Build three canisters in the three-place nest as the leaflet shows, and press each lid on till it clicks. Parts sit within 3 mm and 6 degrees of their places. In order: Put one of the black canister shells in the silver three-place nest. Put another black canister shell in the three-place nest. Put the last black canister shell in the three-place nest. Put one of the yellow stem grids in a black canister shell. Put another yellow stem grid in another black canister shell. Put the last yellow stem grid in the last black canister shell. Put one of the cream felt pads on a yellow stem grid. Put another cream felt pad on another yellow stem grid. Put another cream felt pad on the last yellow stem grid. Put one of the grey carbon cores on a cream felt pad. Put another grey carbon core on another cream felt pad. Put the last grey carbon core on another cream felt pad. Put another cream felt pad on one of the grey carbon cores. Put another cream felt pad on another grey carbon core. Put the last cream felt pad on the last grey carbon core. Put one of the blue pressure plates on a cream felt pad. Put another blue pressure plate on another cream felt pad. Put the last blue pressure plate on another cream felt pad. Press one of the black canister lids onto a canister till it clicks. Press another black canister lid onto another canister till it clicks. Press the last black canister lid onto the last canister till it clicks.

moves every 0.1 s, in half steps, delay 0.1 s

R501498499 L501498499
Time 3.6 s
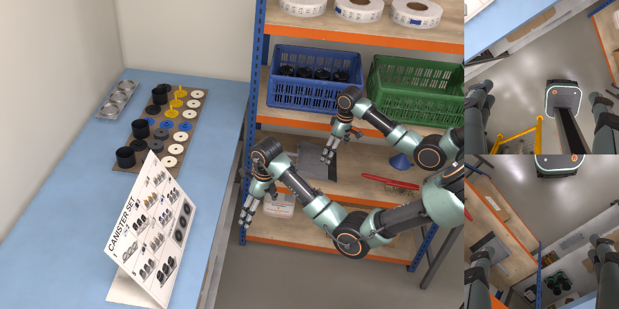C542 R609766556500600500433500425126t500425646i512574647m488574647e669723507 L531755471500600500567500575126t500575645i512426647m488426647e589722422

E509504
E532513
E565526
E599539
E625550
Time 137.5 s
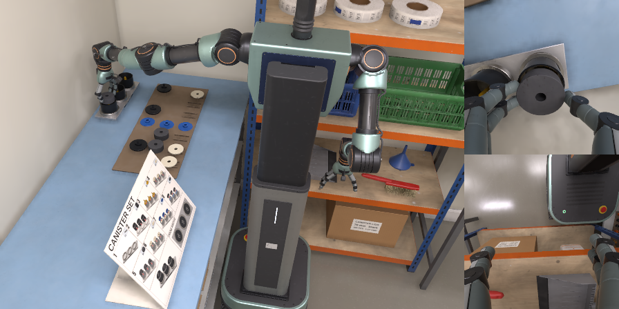C542 R632844587500600501401500517126t500425646i512574647m488574647e622744520 L368784664489599506457500410059t500538645i512462647m488463647e434706612

Lt500499500i500501500m500501500
L501500499t500501500i500499500m500499500
Lt500502500i500497500m500498500
Lt500503500i500496500m500496500
Lt500504500i500495500m500495500
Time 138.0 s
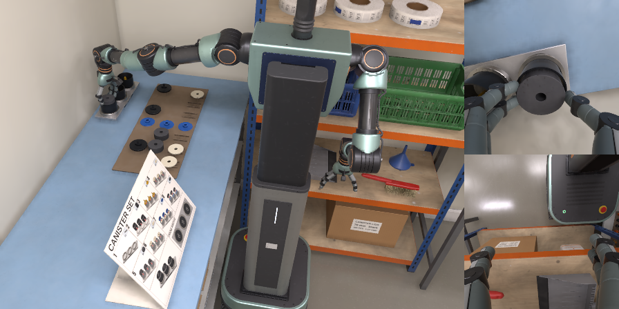C542 R632844587500600501401500517126t500425646i512574647m488574647e622744520 L368787664489599506457501410061t500539645i512461647m488462647e435708614

Lt500506500i500492500m500493500
Li500492500m500495500
Lt500504500i500497500
hold
Li500502500
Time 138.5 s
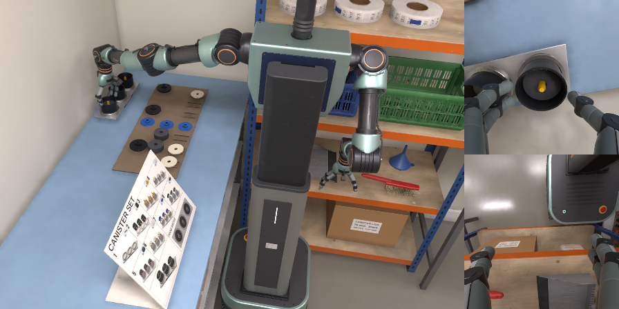C542 R632844587500600501401500517126t500425646i512574647m488574647e622744520 L368787664489599505457500410075t500546645i512453647m488455647e435708614

hold
hold
hold
L503496497
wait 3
L508486503500498500500i500499500m500499500
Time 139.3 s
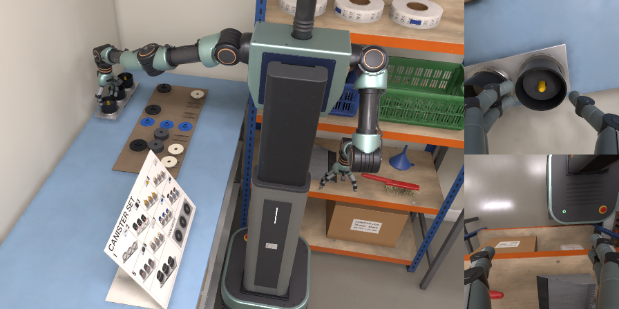C542 R632844587500600501401500517126t500425646i512574647m488574647e622744520 L368787664489599506457500410075t500547645i512454647m488455647e435708613

L517476509500494500500
L539478521500486500500
L562488529500476500500
L583494534500470500500
L596496533501464499500
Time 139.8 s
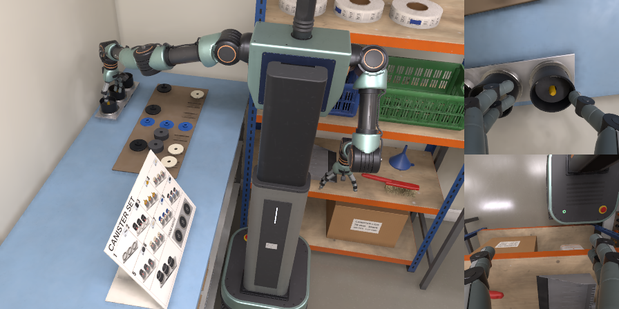C542 R632844587500600501401500517126t500425646i512574647m488574647e622744520 L375784668488599504466500406076t500547645i512454647m488454647e432705607

L600498526501462499500
L600500520501462499500
L602502513501462499500
L602502507499462499500
L603504500499462499500
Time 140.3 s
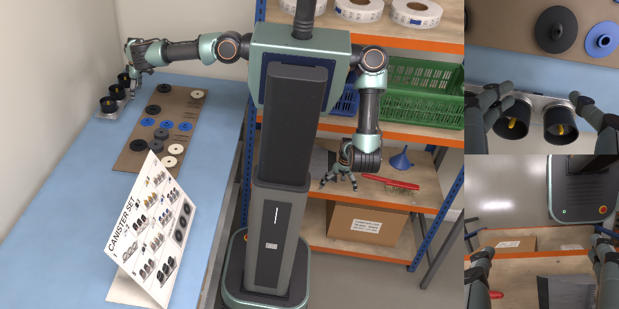C542 R632844587500600501401500517126t500425646i512574647m488574647e622744520 L401784675487599501499501400076t500547645i512454647m488454647e429698604

L601504495501460499500
L602504485501460499500
L601504478501462499500
L591504473499466499500
L581504472499470499500
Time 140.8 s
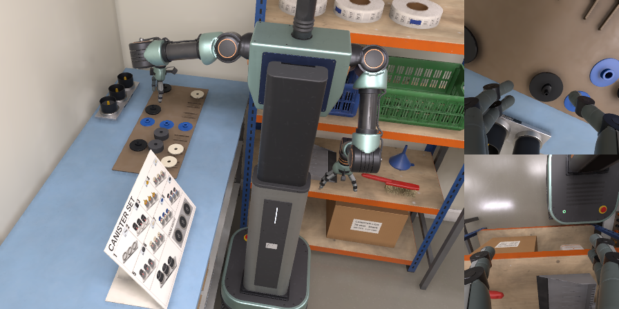C542 R632844587500600501401500517126t500425646i512574647m488574647e622744520 L427786673488599497533501406076t500547645i512454647m488454647e428696603

L561504474501476499500
L543502478500484500500
L524500488499492499500
L510498496
hold
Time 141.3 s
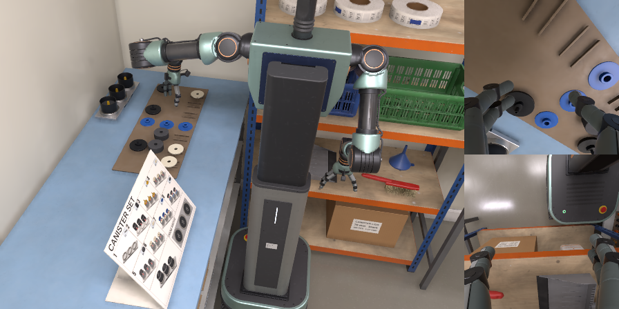C542 R632844587500600501401500517126t500425646i512574647m488574647e622744520 L442787668489599494550500413076t500547645i512454647m488454647e428697602

hold
hold
hold
hold
L503498500
hold
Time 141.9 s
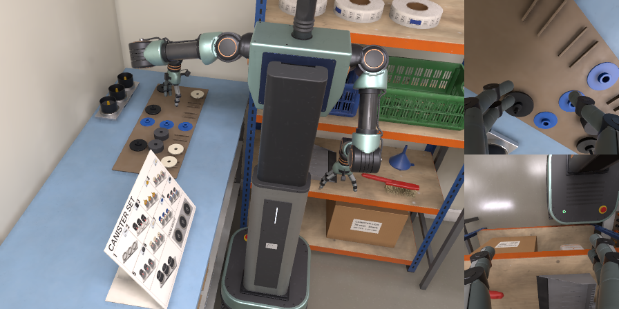C542 R632844587500600501401500517126t500425646i512574647m488574647e622744520 L442787668490599494551500414076t500547645i512454647m488454647e428696602

hold
hold
L501498499 B497500500
B489500500
B476500500
B463500500
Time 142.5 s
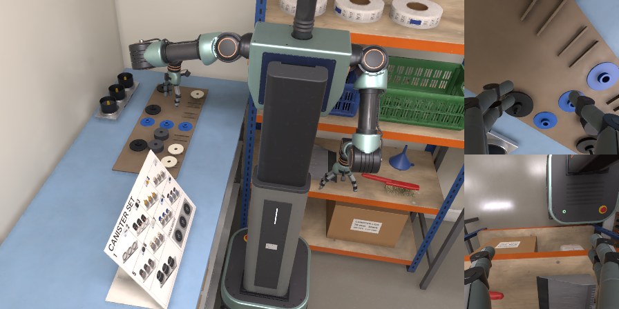C542 R632845586500600500401500517126t500425646i512574647m488574647e622744518 L442788667490599493551500414076t500547645i512454647m488454647e428698600

B453500500
B444500500
B438500500
B435500499
B434500499
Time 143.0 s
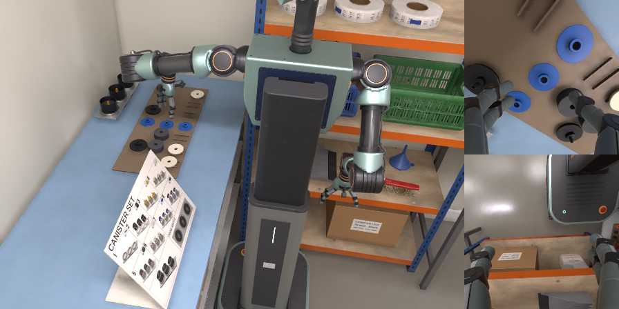C542 R627844560500600501401500517126t500425646i512574647m488574647e617744493 L438787641490599494550500414076t500547645i512454647m488454647e424697575

B436500500
B440500500
B449500500
B457500500
B468500500
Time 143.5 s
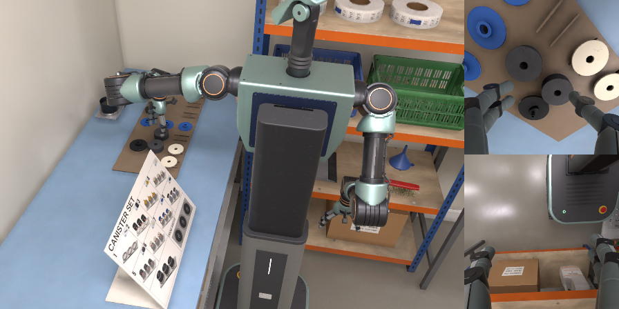C542 R622844530500600501401500517126t500425646i512574647m488574647e612744461 L433787611490599494550500414076t500547645i512454647m488454647e419698543

B480500500
hold
hold
L503502506 B500500500
L501510504
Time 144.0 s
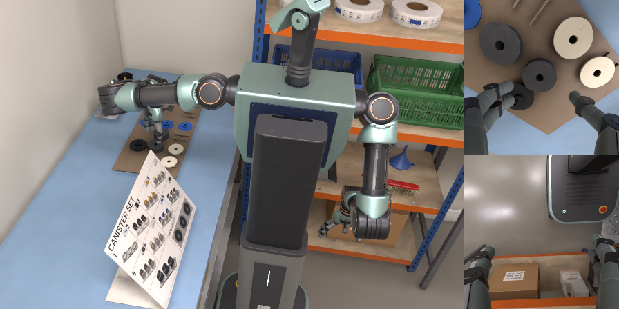C542 R620844519500600501401500517126t500425646i512574647m488574647e610744452 L431787599490599494550500414076t500547645i512454647m488454647e417698533

L500516497
L503516494
L503512497
L504506501
hold
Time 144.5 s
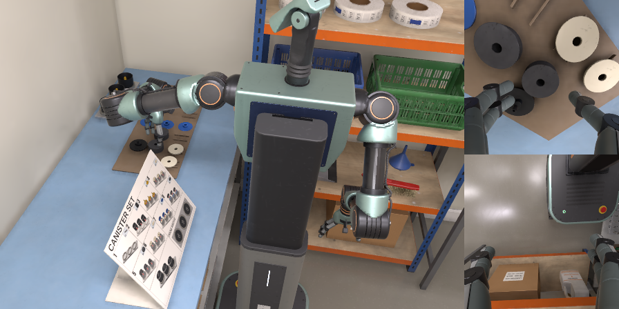C542 R620844518500600501401500517126t500425646i512574647m488574647e610744452 L431791600490599494550500414076t500547645i512454647m488454647e419707530

hold
hold
hold
hold
L501510499
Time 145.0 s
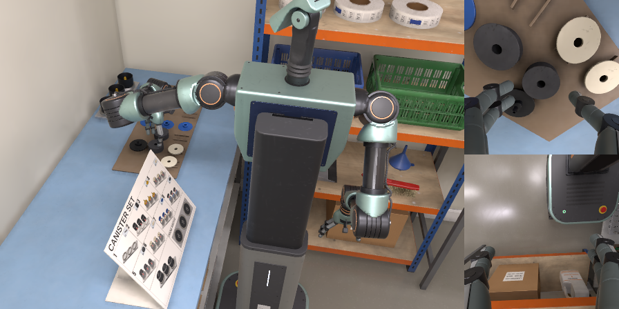C542 R620844518500600501401500517126t500425646i512574647m488574647e610744452 L431791600490599494550500414076t500547645i512454647m488454647e420708530

L500524497t500496500i500504500m500504500
L500532497t500495500i500505500m500505500
L501534499t500495500i500505500
L503526500t500495500i500505500m500505500
L501518499t500495500i500505500m500505500
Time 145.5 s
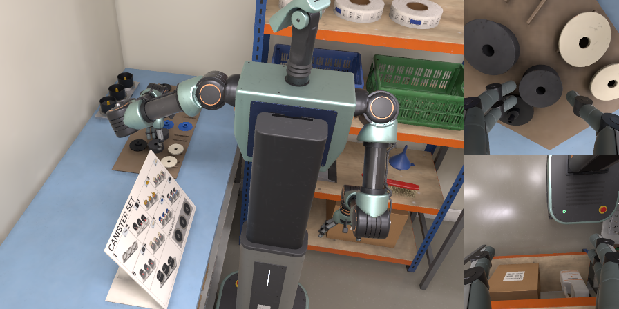C542 R620844519500600501401500517126t500425646i512574647m488574647e610744452 L431798600490599494550500414068t500543645i512458647m488458647e423717529

Lt500495500i500505500m500505500
L501500499t500495500i500505500m500505500
Lt500499500i500501500m500501500
Lt500496500i500503500m500503500
Lm500503499
Lt500495499i500504499m500504499
L501496499
L500484500
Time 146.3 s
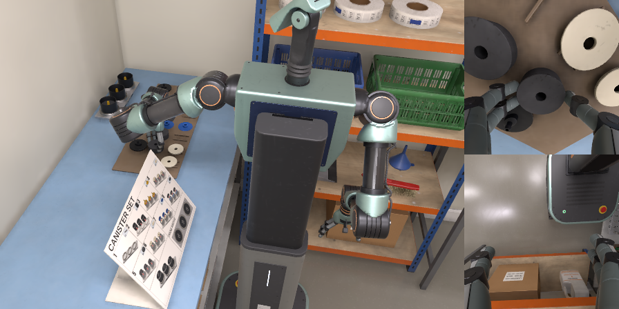C542 R620844519500600501401500517126t500425646i512574647m488574647e610744452 L431800600490599494550500414059t500538646i512461647m488462647e425720528

L496468504
L484454515501506501500
L471446528500510500500
L456438537500516500500
L441434543500520500500
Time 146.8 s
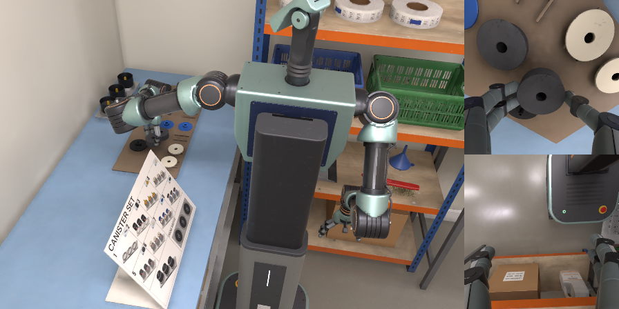C542 R620844518500600501401500517126t500425646i512574647m488574647e610744452 L427792603489599494547500412059t500538645i512462646m488463646e421712531

L430434546500524500500
L426438541500524500500
L420436535500524500500
L417438530501526501500
L416440523501526501500
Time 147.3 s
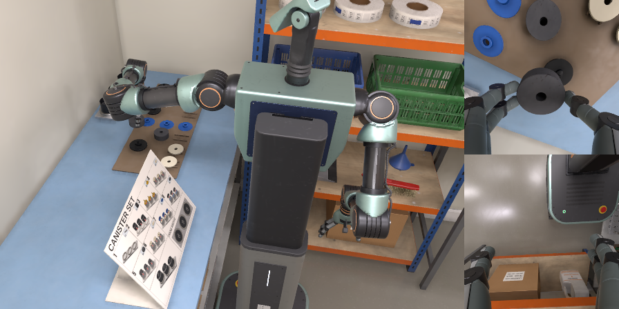C542 R620844519500600501401500517126t500425646i512574647m488574647e610744452 L408776614489599496528500404059t500538645i512462646m488463646e420704538

L413440517500526503500
L411442511500526503500
L411444506501526501500
L408444500501526501500
L410448493500526503500
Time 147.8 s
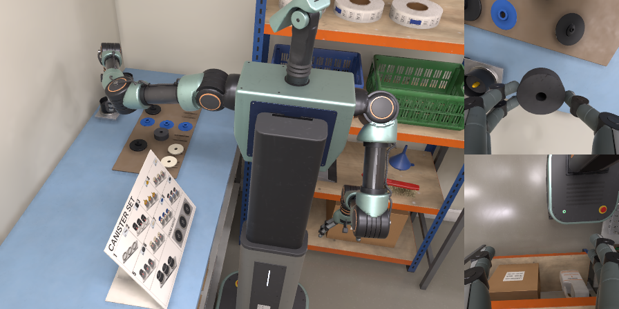C542 R620844519500600501401500517126t500425646i512574647m488574647e610744452 L387762618488599499507500400059t500538645i512462646m488463646e421702545

L418454487499524501500
L430460485499520501500
L449470485500514503500
L462478487500510503500
L479486490500506503500
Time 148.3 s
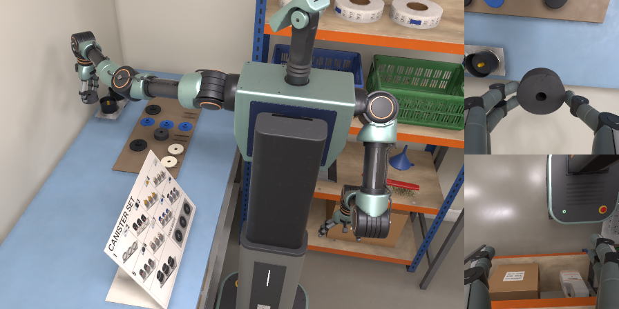C542 R620844519500600500401500517126t500425646i512574647m488574647e610744452 L365750616489599502486501401059t500538645i512462646m488463646e425698556

hold
hold
hold
hold
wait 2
L504496496
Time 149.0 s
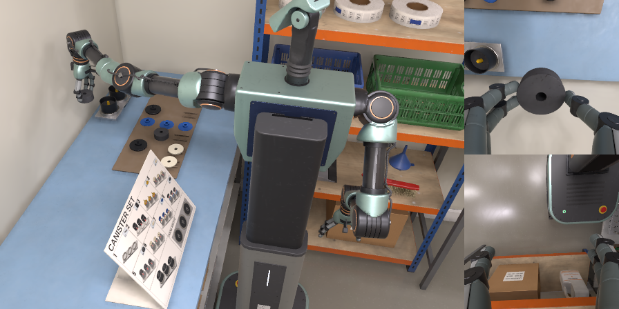C542 R620844519500600501401500517126t500425646i512574647m488574647e610744452 L362749615488599502483500401059t500538645i512462646m488463646e425697558

hold
hold
hold
B501500500
B507496500
B519489500
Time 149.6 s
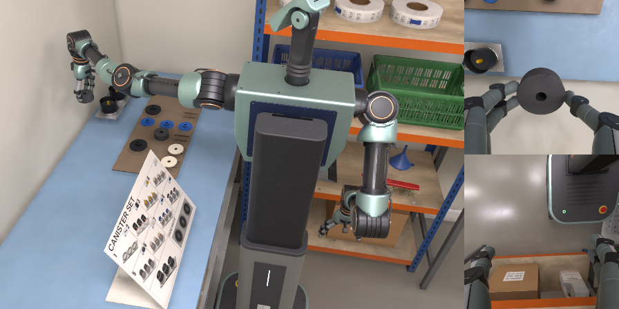C542 R620844519500600501401500517126t500425646i512574647m488574647e610744452 L362749615488599502483500401059t500538645i512462646m488463646e425697557

B532482500
B543476500
B550472500
B552471500
B551472500
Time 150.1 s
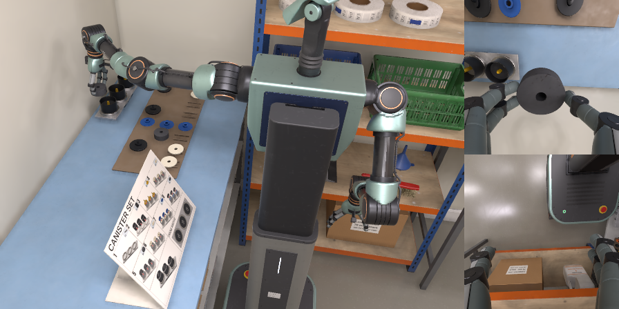C542 R633845534500600501401500517126t500425646i512574647m488574647e623744467 L375749630488599502483500401059t500538645i512462646m488463646e437697572

B544476501
B534481501
B522488500
B510496500
B508504500
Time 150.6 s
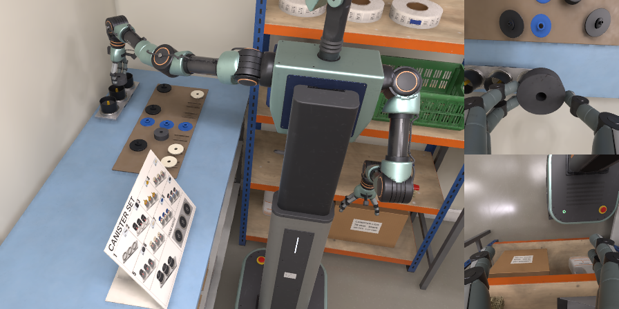C542 R647845553500600500401500517126t500425646i512574647m488574647e638744486 L389749649488599502484500401059t500538645i512462646m488463646e452697591

B517512500
B531520500
B543526500
B549529499
B552531499
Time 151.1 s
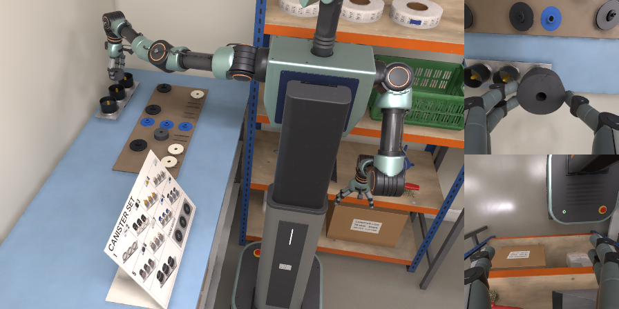C542 R644844562500600501401500517126t500425646i512574647m488574647e633744499 L385747656488599503484501401059t500538645i512462646m488463646e447697604

B550530500
B543526501
B534521500
B523514500
B510506500
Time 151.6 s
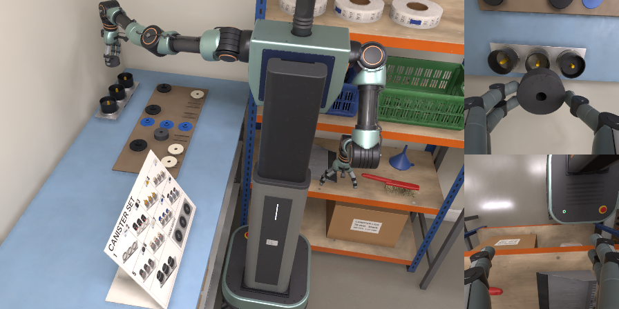C542 R632844593500600500401500517126t500425646i512574647m488574647e622744526 L373749689488599502483500401059t500538645i512462646m488463646e437697631

hold
hold
hold
hold
hold
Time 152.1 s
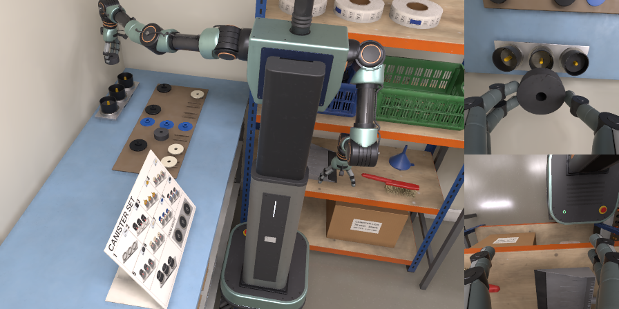C542 R631844595500600501401500517126t500425646i512574647m488574647e622744528 L373748690488599502483500401059t500538645i512462646m488463646e436697633

hold
hold
hold
hold
hold
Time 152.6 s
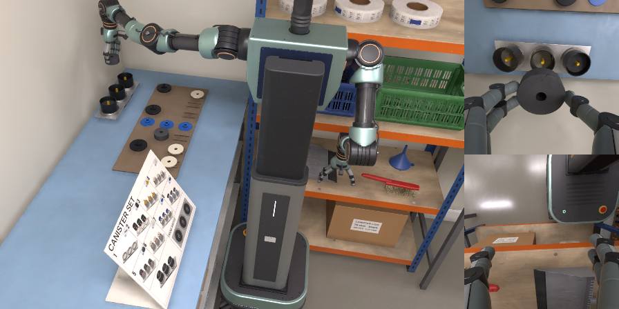C542 R631844596500600500401500517126t500425646i512574647m488574647e621744528 L373749691488599502483500401059t500538645i512462646m488463646e436697634

L501508496
L501518496
L501518496
L501512496
hold
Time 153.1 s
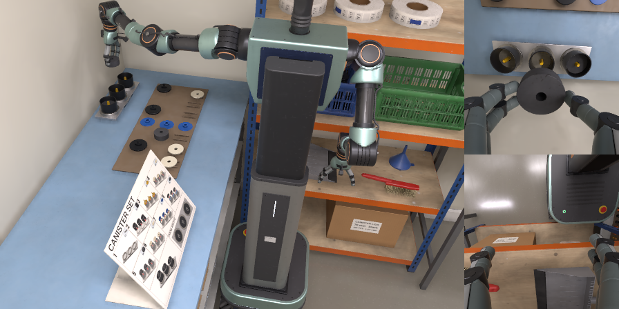C542 R631844595500600500401500517126t500425646i512574647m488574647e621744528 L373752691488599502483500401059t500538645i512462646m488463646e436698633

L504500496
hold
hold
hold
R501508499e499508501 L501504499e500508503
